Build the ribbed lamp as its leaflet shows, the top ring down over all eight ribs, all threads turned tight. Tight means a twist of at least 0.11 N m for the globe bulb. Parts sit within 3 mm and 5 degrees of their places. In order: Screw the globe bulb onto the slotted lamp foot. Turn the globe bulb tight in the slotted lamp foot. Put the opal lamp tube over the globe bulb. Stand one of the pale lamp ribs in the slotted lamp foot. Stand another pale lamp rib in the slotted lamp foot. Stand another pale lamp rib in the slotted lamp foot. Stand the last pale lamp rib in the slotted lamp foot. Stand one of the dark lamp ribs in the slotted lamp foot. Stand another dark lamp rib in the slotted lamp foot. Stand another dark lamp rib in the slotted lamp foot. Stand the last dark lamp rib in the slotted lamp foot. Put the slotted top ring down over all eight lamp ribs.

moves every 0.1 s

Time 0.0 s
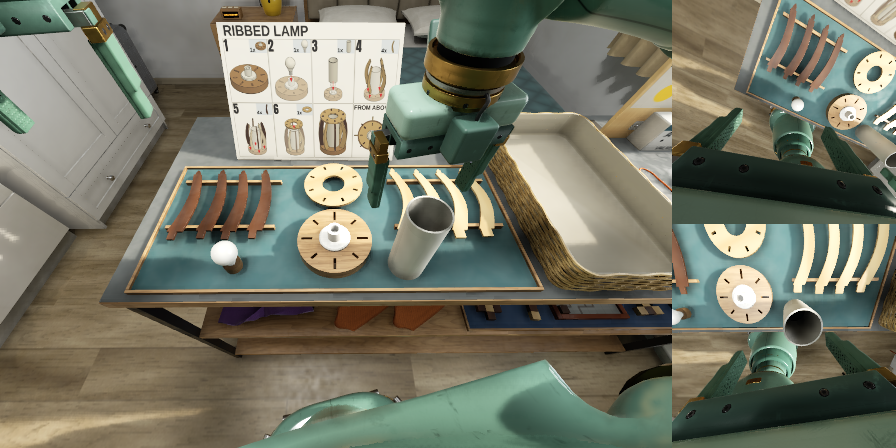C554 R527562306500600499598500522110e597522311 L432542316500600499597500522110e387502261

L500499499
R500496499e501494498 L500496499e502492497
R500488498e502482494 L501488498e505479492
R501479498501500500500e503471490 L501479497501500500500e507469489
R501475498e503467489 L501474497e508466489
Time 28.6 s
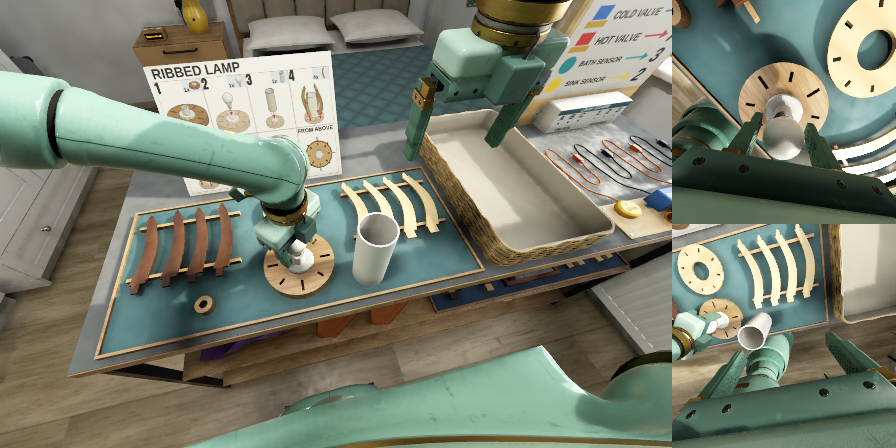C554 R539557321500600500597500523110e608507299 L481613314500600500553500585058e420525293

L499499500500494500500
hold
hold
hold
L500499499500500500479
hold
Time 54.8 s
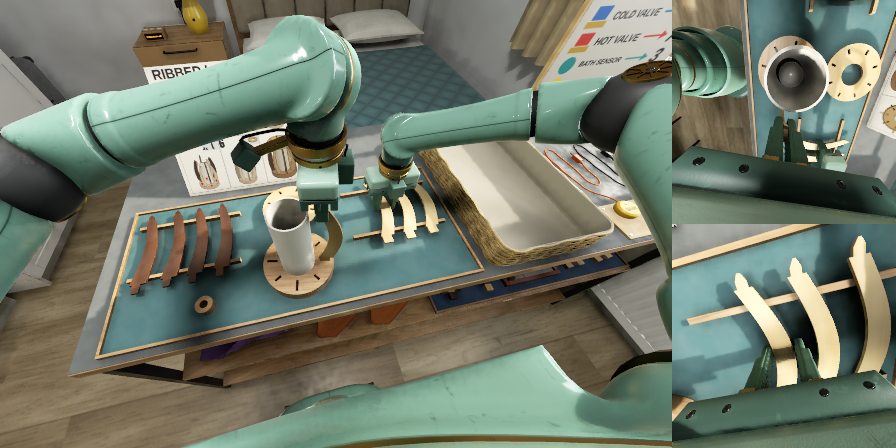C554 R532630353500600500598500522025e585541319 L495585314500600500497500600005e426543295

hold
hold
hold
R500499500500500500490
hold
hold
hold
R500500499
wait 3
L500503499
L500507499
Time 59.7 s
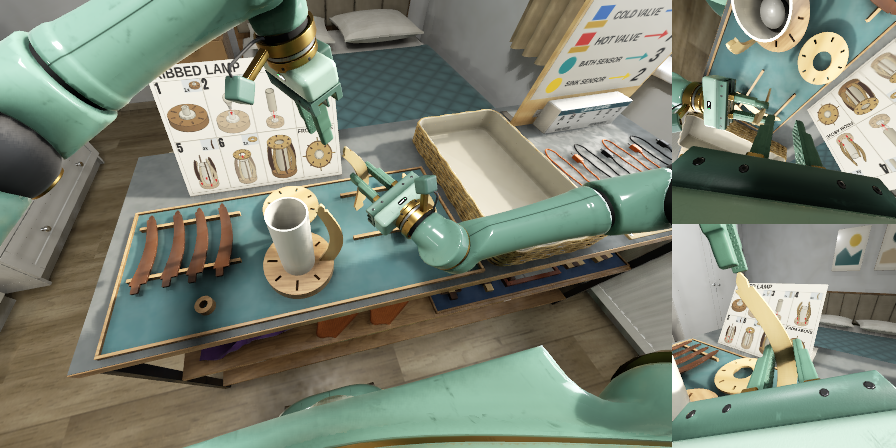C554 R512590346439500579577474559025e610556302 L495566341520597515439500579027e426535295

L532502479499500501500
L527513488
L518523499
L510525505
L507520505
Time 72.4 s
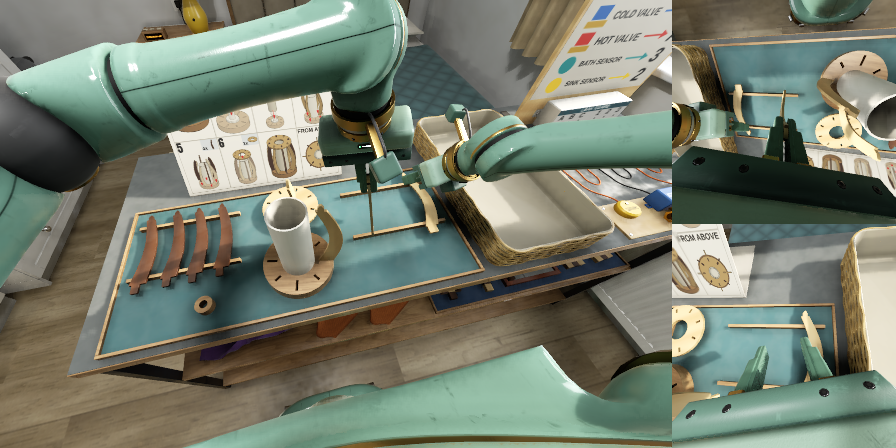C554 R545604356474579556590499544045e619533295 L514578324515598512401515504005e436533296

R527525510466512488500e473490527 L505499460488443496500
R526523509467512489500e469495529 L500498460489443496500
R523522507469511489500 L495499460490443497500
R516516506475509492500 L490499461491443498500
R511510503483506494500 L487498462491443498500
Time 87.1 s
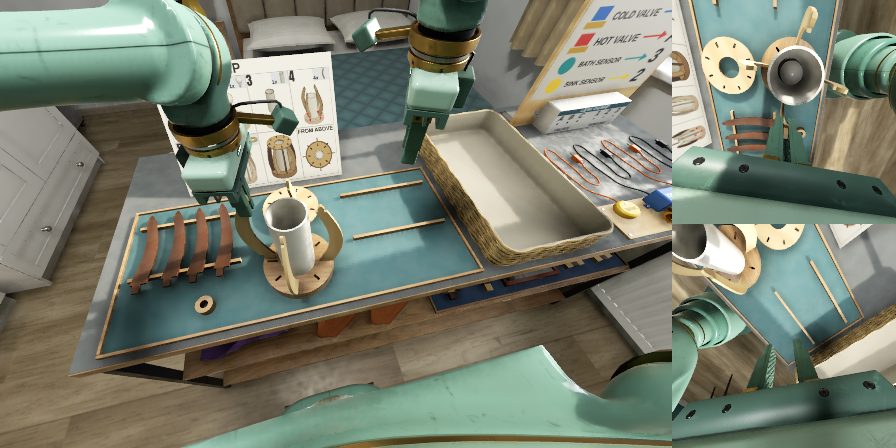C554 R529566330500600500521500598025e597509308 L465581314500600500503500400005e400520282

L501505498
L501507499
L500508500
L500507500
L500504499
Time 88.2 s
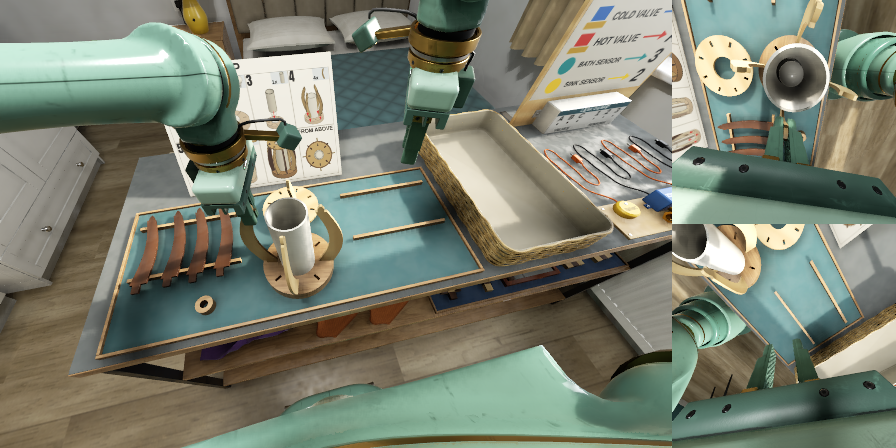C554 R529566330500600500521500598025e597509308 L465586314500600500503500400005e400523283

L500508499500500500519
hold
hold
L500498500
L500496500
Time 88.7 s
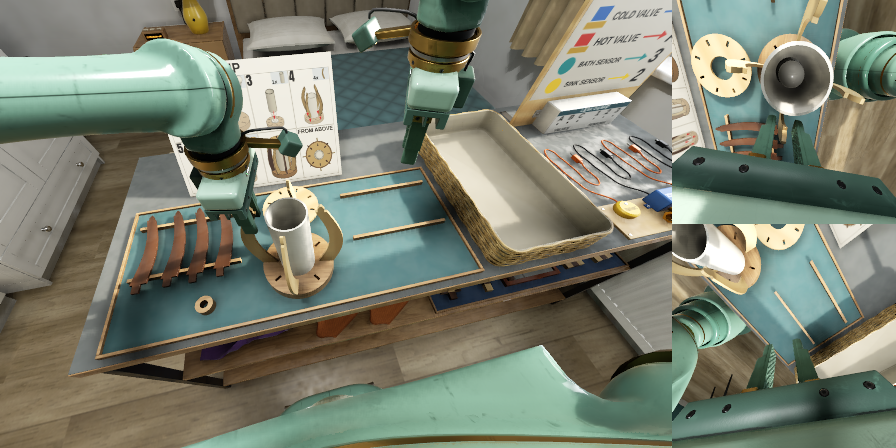C554 R529566330500600500521500598025e597509308 L465589313500600499503500400024e400525283

L500488499
L499477500500499500500
L493466504500494500500
L484461509500486500500
L470466517500474500500
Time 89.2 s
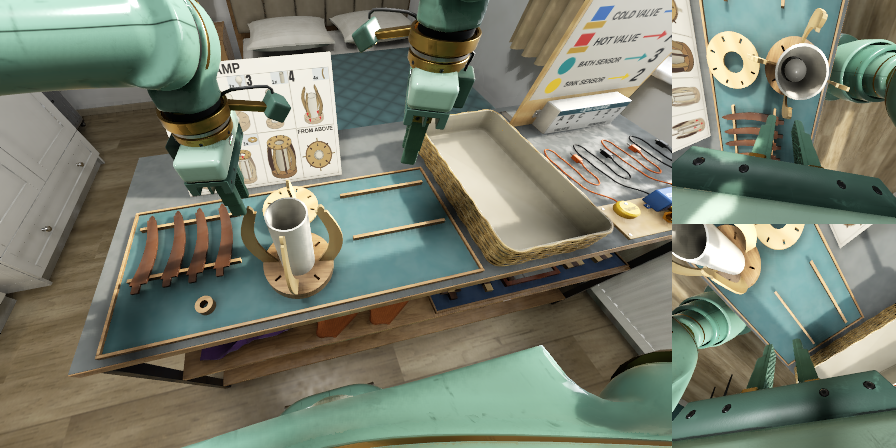C554 R529566330500600500521500598025e597509308 L462576316500600500512500401024e398516280

R500500499 L460478523500464500522
L458500524500457500500
L463522522500455500500
L474541516500456500500
L482552511500458500500
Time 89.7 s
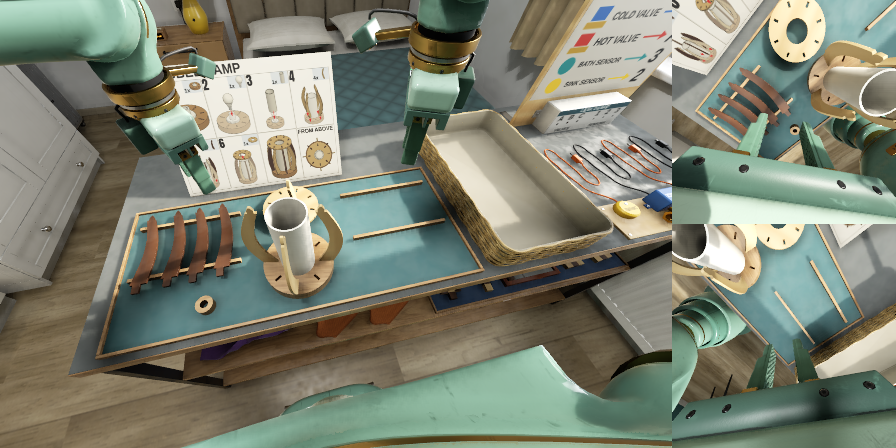C554 R529567330500600500521499598025e597509308 L444579327500600499576499435046e393515276

L487556507500459500500
L488558506501459500500
L488558507501459500500
L489555507501462500500
L492544505500469500500
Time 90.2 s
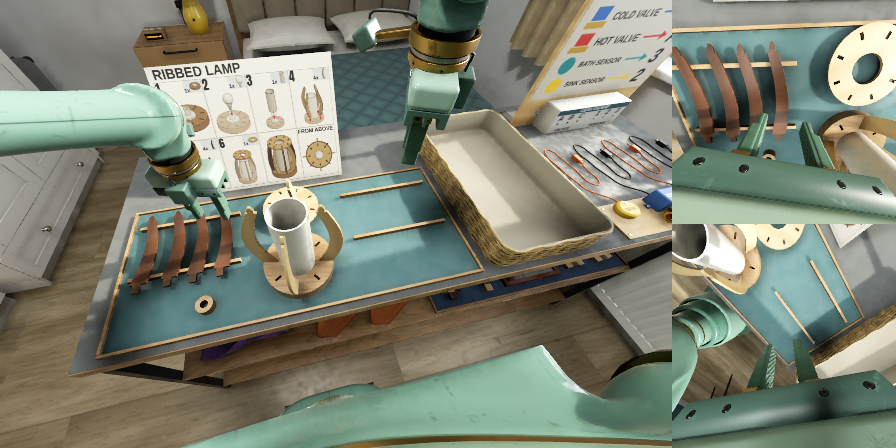C554 R529567330500600500521499598025e597509308 L437608331500600499600500502046e393527279

L494531503501478500500
L497516501501489500500
hold
hold
L501499500500500500500
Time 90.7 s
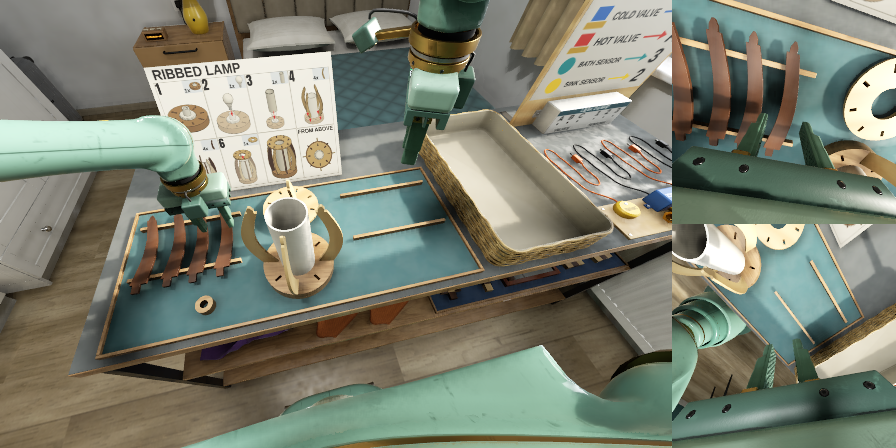C554 R529567330500600500521499598025e597509308 L435617331499600500597501523046e394531280

hold
hold
hold
L501508500
L502516501500501500500
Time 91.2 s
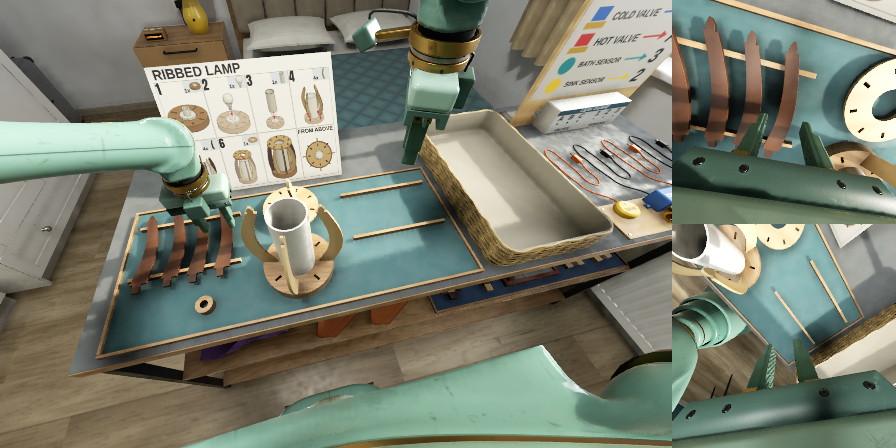C554 R529567330500600500521499598025e597509308 L435618332499600499597501523046e394532281

L502524501
L502525501
L501523500
L501517500
L500510500
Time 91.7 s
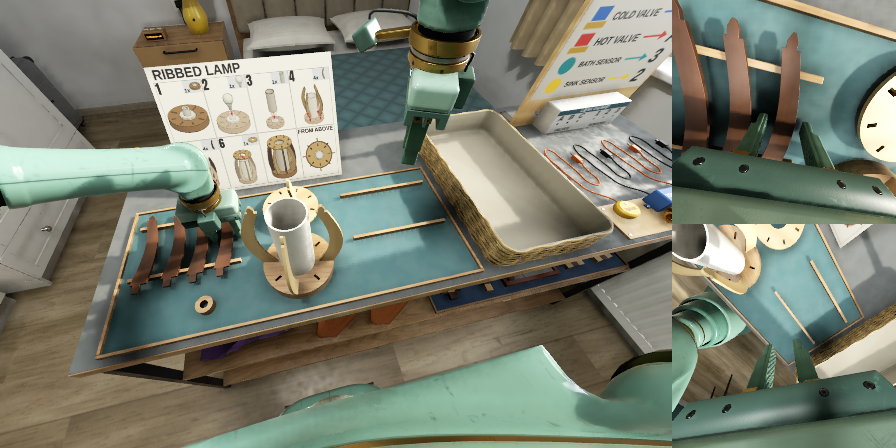C554 R529567330500600500521500598025e597509308 L436630332499600499598501522046e397539283

L500504499501500500473
hold
hold
L500499500
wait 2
R499499499 L500499500500500500490
R490499497500499501500
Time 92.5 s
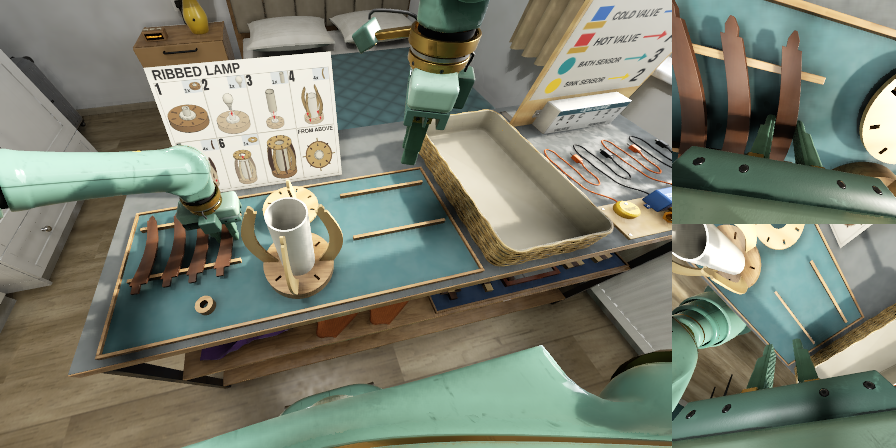C554 R529567330500600500521500598025e597509308 L436631332499600500598501522026e397540282

R478498495500499502500 L500498499
R462497493500500503500 L500491499
R451496491501500504500 L499481500502501500500
R444496489501500505500 L499470500509504501500
R442496488501500505500 L500464500518506503500
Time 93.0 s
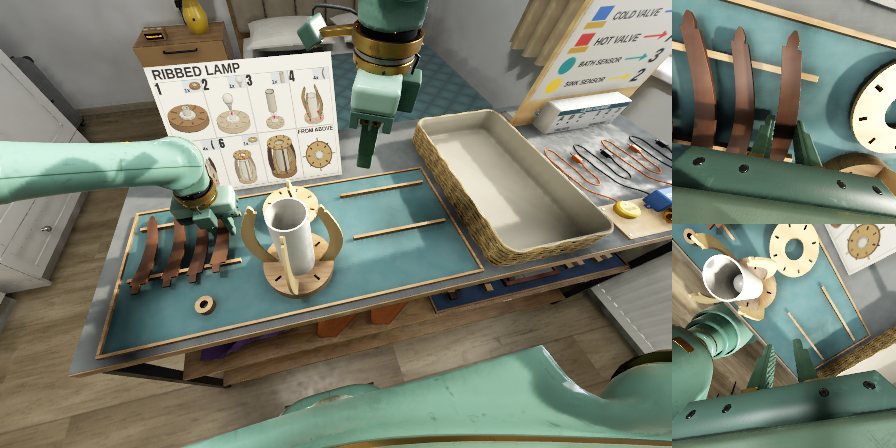C554 R512565327496600501521500598025e582506313 L436626332499600502598500521026e394535280

R442496487501500505500 L500465500527509504500
R443496488501500505500 L500469500533511504500
R442496489501500506500 L501471500536513504500
R442496489502500506500 L502471500537513505500
R442496488502500506500 L502472499538513505500
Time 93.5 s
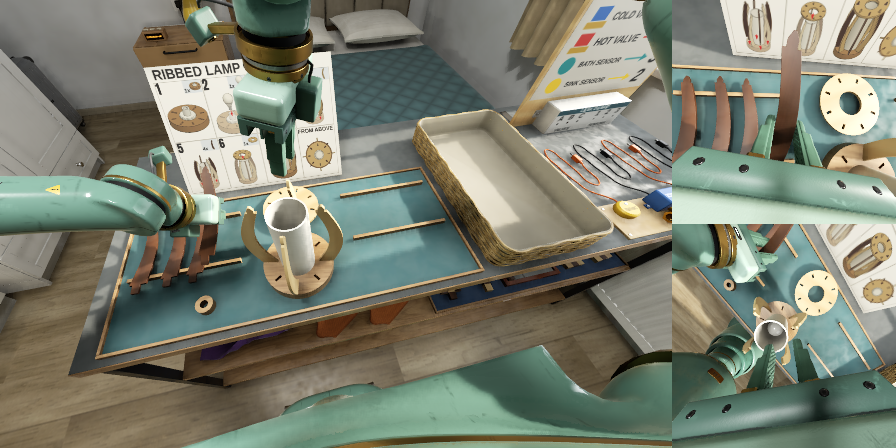C554 R479563321487599503521500598025e558504316 L436607333498581559600502500026e380532267

R442496488501500505500 L502474498538512505500e478528471
R442496488501500505500e452500491 L502475497538512505500e482531471
R442496489501500506500 L502477497538512505500e485532472
R443495489502500506500 L502478495537512505500e489530474
R446496489501499505500 L502481493535512505500e493526479
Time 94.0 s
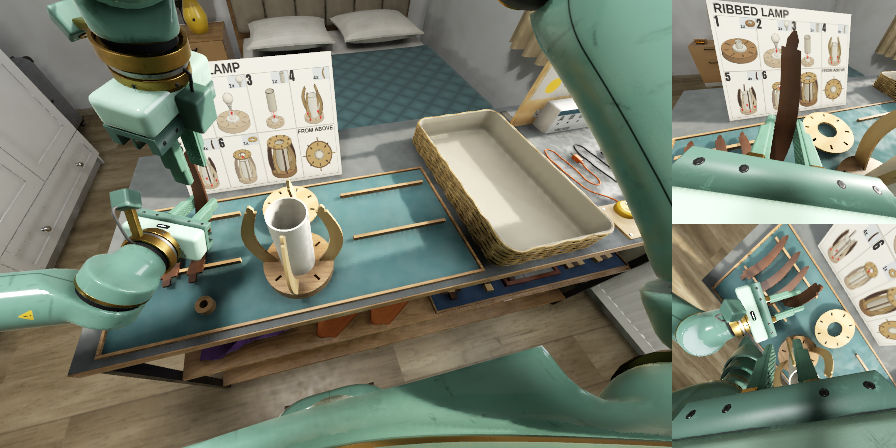C554 R449561315479598504521500598025e533505312 L437594331511529595597516484025e372546253

R457496492501500504500 L502486494527510504500e497518486
R471497495501500504500 L502492495518507503500e499511493
R486498497 L501496498510503502500
R494499499
R498499500 L500499500
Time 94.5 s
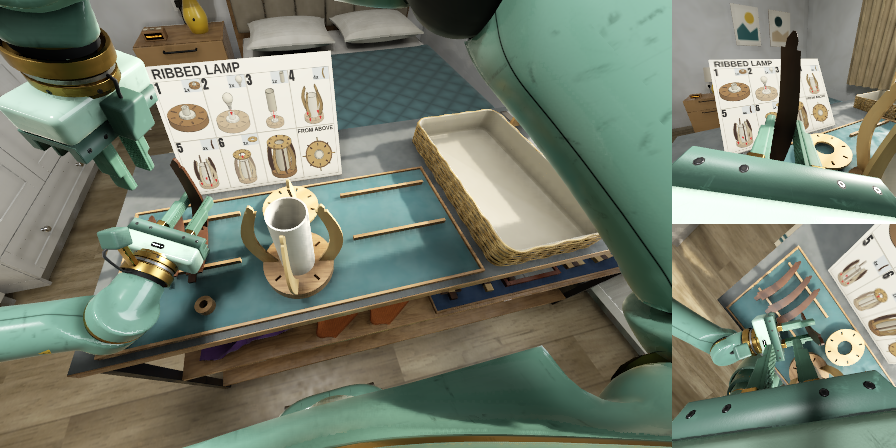C554 R436560313475597505521500598025e521507307 L438590329521501598594526480025e371551249

hold
hold
hold
hold
R503501508
R507502518500500499500
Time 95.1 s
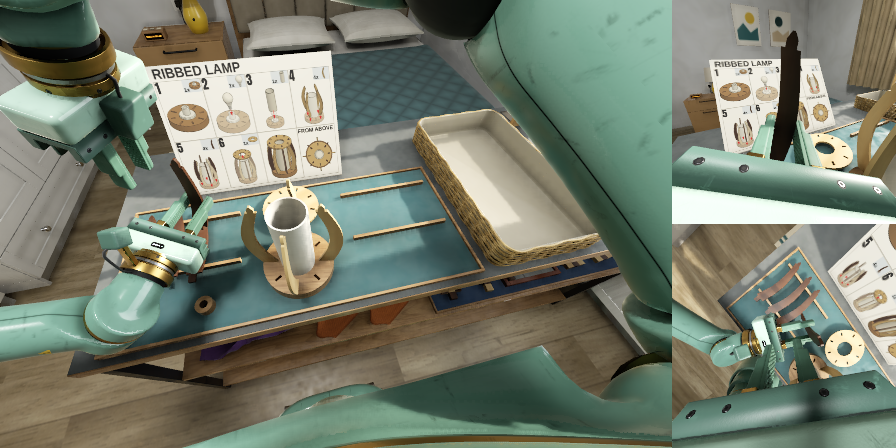C554 R435560313475597505521500598025e522507307 L438590329521501598594526480025e371551249

R512505529
R513509533499500499500
R509519524 L500499500
R502527511
R498527502
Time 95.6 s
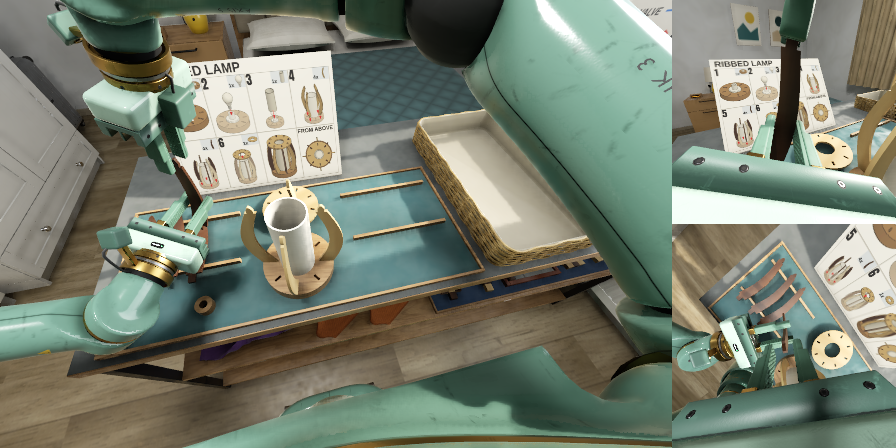C554 R440568326476597504521501598025e524514311 L438590329521501598594526480025e371551249

R498522499
R499513499
R500506499500500500474
hold
hold
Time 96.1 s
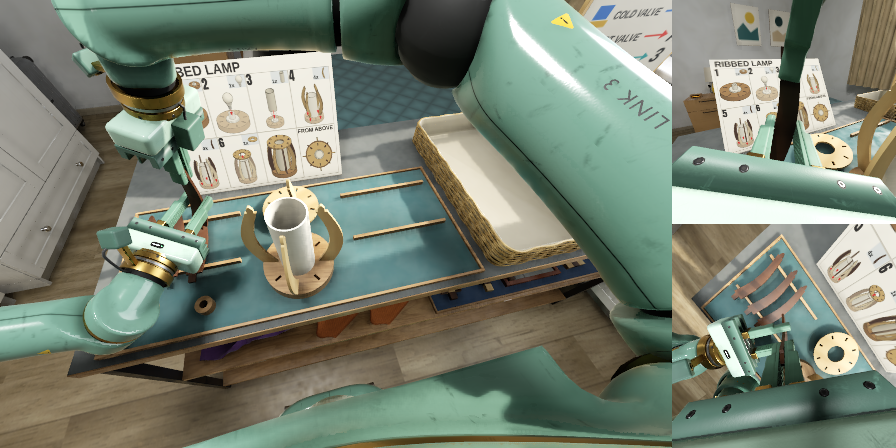C554 R439575326476597504521501598004e524518312 L438590329521501598594526480025e371551249

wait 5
L500499500501500500521
hold
hold
R500499500 L501500499
hold
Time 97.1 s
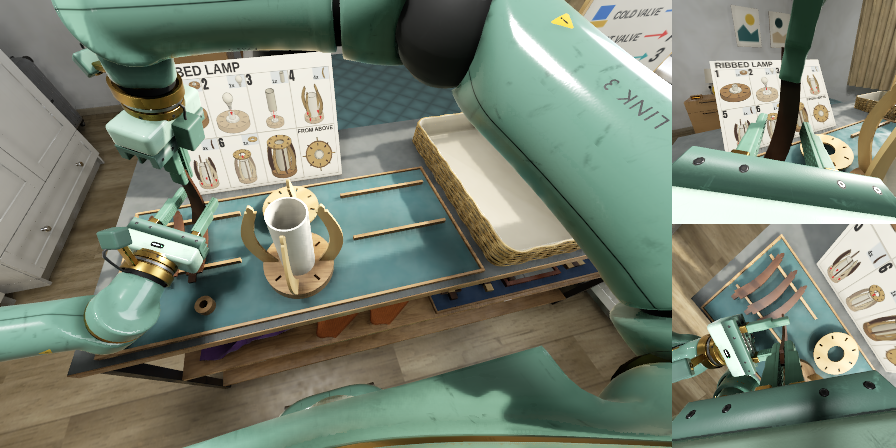C554 R439575326476597504521501598004e524518312 L438590329521500598594526480046e371551249

hold
L500500498
L498500491499500500500
L493500484497499500500
L477503486487496498500
R501499498500502500500 L462507492476492497500
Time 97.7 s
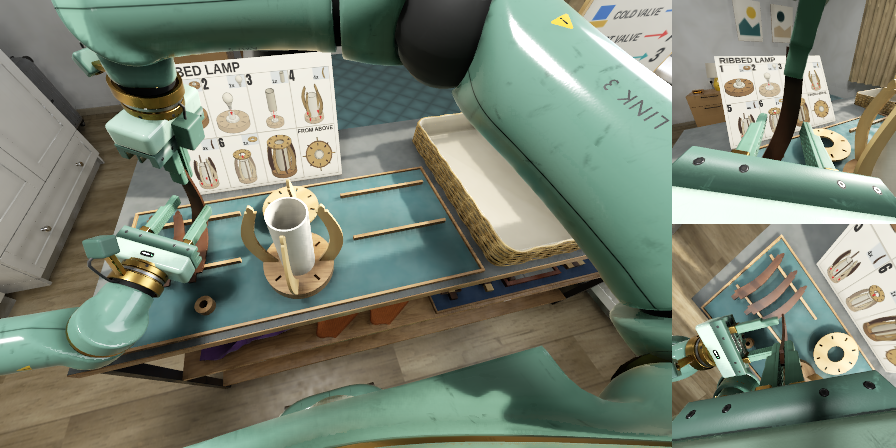C554 R439575326476597504521501598004e524518312 L434591325518507598595524480046e368549243

R502500493498509499500 L455510497468489496500
R503500487496519499500e499485495 L456511499466488495500
R505501477492532498500 L465511501466488495500
R508501470490543497500 L474511501466488495500
R512502467489550496500 L483512502465488495500e506471523
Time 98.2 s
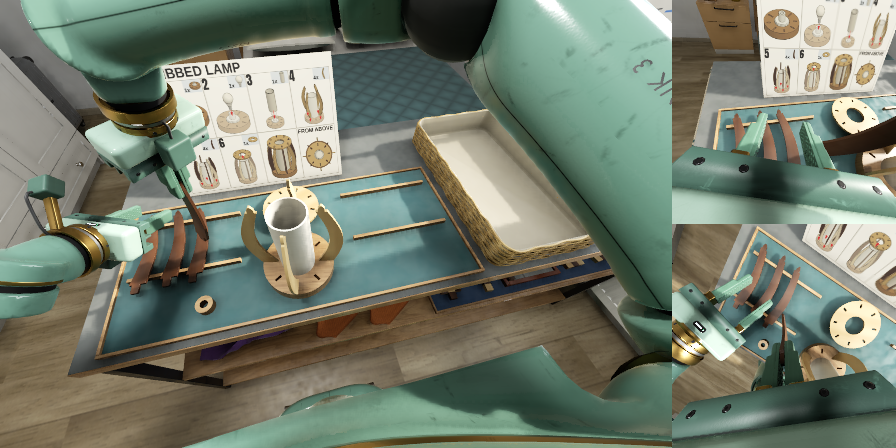C554 R441575318481598504560508580004e523510309 L414597325503560580599507492046e365534234

R515501465489555496500e499477488 L488511502463487495500e512476534
R518501466490556496500e502482492 L493511502463487495500e514479540
R522502468492557496500e505485494 L495511501463488495500e521480544
R526501471493557495500e506479491 L496509501464489496500
R530501474494556495500 L497507500466489496500
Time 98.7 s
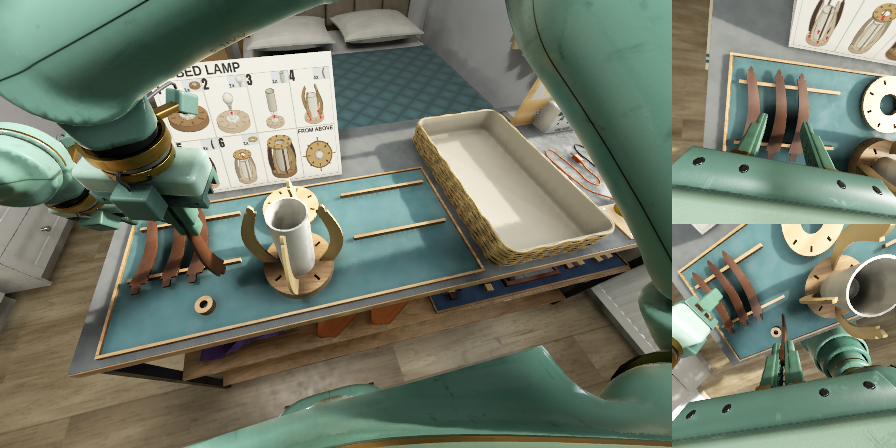C554 R450576302491600502600509501004e524499304 L409602325498594534599499511046e373523253

R532501482496552495500 L498504500474491497500
R533503490497547496500 L500503500482494498500
R529504501498530497500 L505507501490497499500
R524505511499514499500 L512513503
R518505515 L522522505499499500500
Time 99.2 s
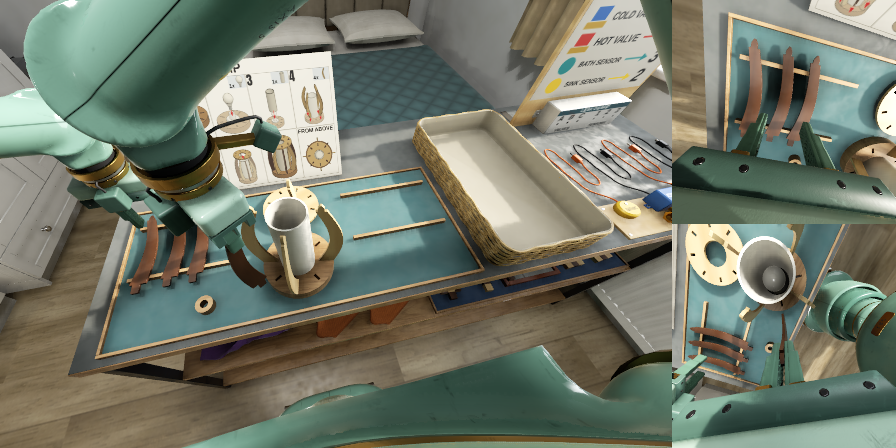C554 R465578297500600500573500432004e530489300 L410605326500600500598500522046e381523266

R514504514 L529529507
R508502509 L526526506
R504501504 L519519504
L511510502
hold
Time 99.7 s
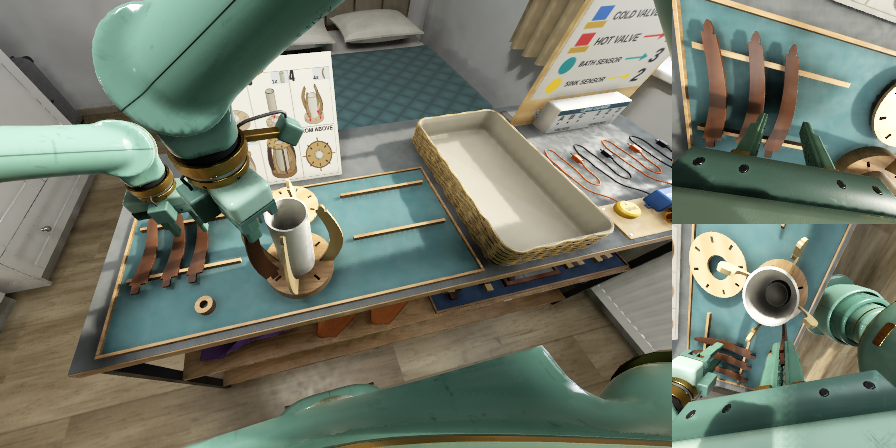C554 R470580302500600500573500431004e534489302 L421617329500600499597501523046e388528275

hold
hold
hold
R501502501 L501506499
R502504501500500499500 L501514499
R502504502 L502522499500501500500
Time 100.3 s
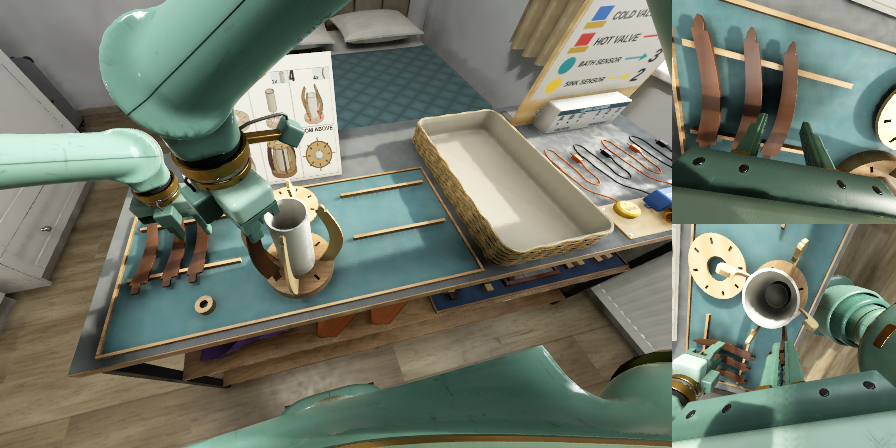C554 R471581302500600500573500431004e533490302 L422621329500600500597500523046e388530275

R501504501499500500500 L501525499
R501505500 L501522498
R501507500 L500515499
R501508499 L500508500
R500508499 L500504500
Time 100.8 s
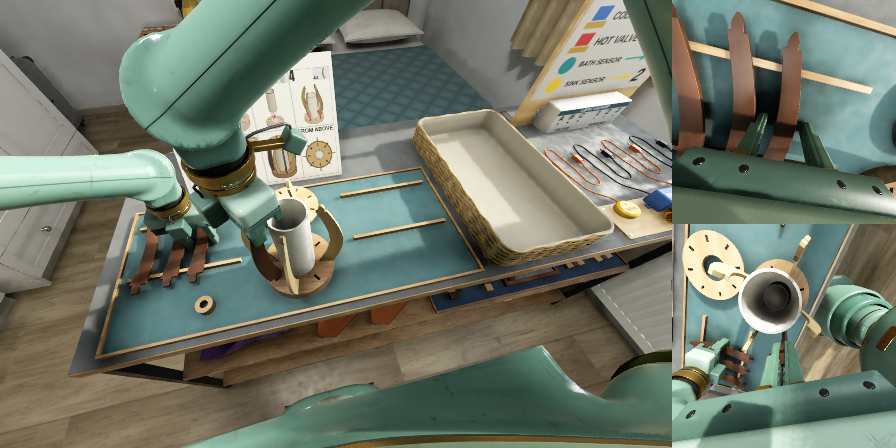C554 R471584303500600499573499431004e533492303 L422630328500600500598500522046e389536277

hold
R500501500
hold
L500499499500500500473
hold
hold
